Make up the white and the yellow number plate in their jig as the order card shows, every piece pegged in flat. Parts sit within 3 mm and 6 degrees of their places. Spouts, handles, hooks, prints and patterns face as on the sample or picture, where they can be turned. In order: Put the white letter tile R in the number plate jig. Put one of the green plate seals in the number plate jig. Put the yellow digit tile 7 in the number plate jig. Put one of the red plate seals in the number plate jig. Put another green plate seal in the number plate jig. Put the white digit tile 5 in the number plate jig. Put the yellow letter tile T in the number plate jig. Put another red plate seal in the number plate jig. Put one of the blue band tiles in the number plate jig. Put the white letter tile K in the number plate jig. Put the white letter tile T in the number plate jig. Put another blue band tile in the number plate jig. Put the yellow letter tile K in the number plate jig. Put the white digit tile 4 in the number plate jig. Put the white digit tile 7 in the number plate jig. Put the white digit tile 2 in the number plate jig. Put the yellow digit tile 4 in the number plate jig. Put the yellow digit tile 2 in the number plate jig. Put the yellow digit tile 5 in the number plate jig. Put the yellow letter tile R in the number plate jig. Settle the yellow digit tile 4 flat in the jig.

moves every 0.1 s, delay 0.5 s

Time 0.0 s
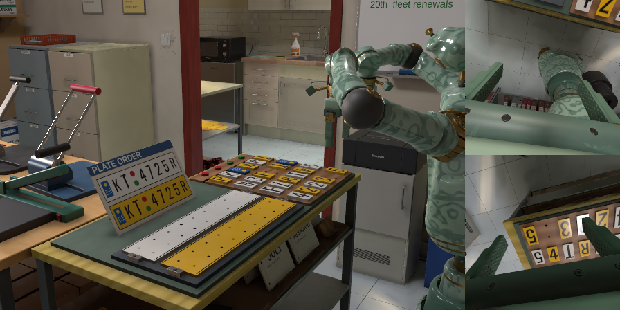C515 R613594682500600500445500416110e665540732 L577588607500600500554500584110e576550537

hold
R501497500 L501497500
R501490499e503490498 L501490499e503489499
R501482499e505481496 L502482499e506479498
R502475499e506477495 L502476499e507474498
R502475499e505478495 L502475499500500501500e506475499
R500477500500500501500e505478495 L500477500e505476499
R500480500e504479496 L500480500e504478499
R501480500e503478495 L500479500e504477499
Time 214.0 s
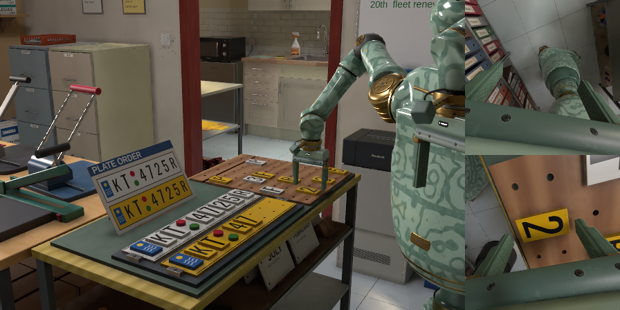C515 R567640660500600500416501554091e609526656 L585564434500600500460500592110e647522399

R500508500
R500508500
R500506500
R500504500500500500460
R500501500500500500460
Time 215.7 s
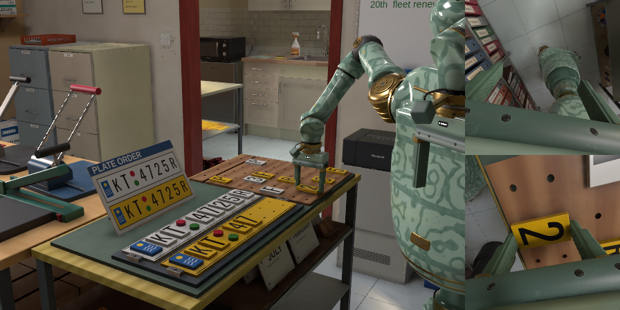C515 R567643660500600500415500553075e607527656 L585564434500600500460500592110e647522399

R459498456500500500500
R460499454
R462500452
R464500451
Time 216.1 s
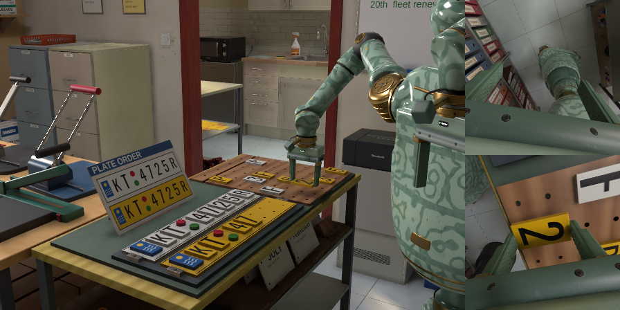C515 R560636655500600500415500553075e606526656 L586564434500600500460500592110e647522399

R466501450
R470503452500500500500
R475505456
R483507467
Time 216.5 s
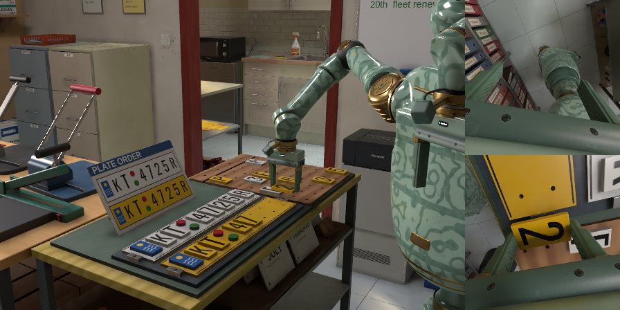C515 R542635636500600500415500553075e593533657 L585564434500600500460500592110e647522399

R489507479
R495506490
R499504497
R501502500
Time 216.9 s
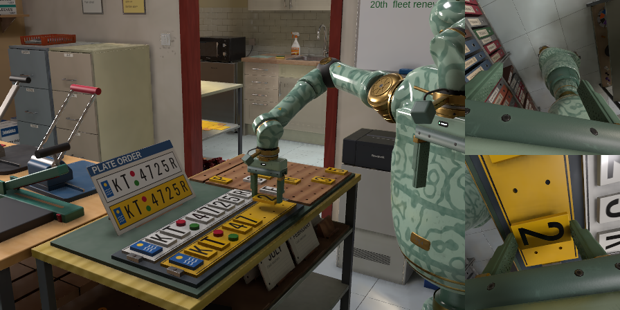C515 R527636615500600500416500554075e577547654 L585564434500600500460500592110e647522399

hold
hold
hold
R500500501
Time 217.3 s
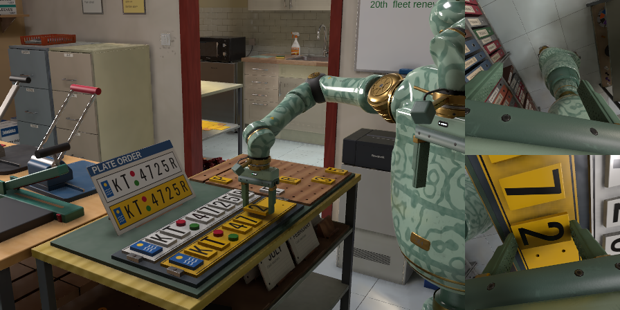C515 R522639604500600500416500554075e569556651 L585564434500600500460500592110e647522399

R500501502
R501501502
R501501502
R500502501
R500502500
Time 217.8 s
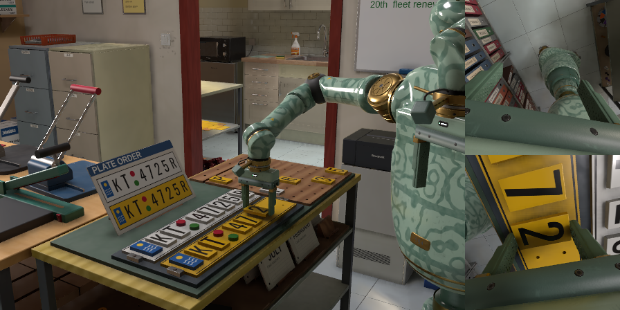C515 R522640604500600500416500554075e569556651 L585564434500600500460500592110e647522399

R500504500
R501505500
R501506500
R501507500
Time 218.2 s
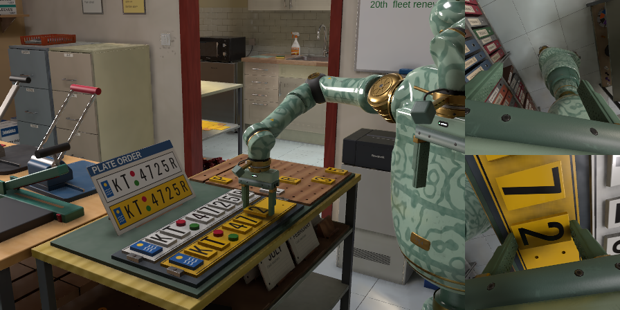C515 R522640605500600500416500554075e569556651 L585564434500600500460500592110e647522399

R501508500
R501508501
hold
hold
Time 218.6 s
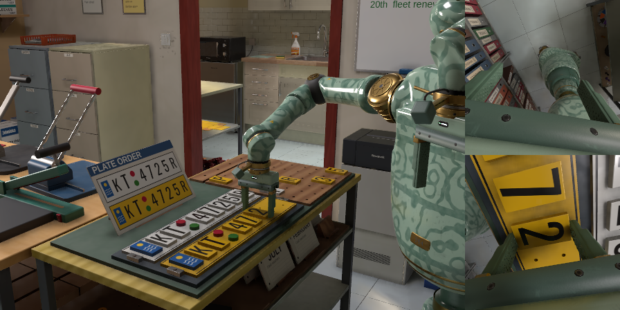C515 R522642605499600500416499554075e569557650 L585564434500600500460500592110e647522399

hold
R501504501
R501501501500500499513
R501500501
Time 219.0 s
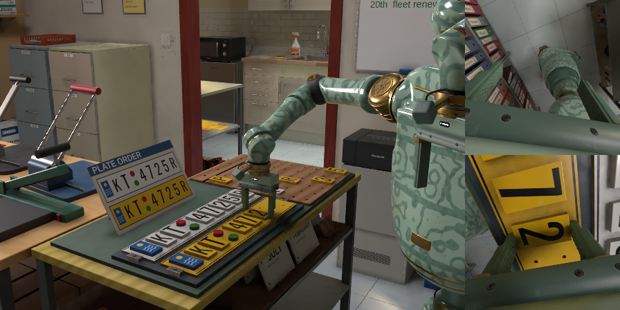C515 R522643605499600500416499554075e569557650 L586564434500600500460500592110e647522399

hold
hold
R500499499
R500497499
R500494500
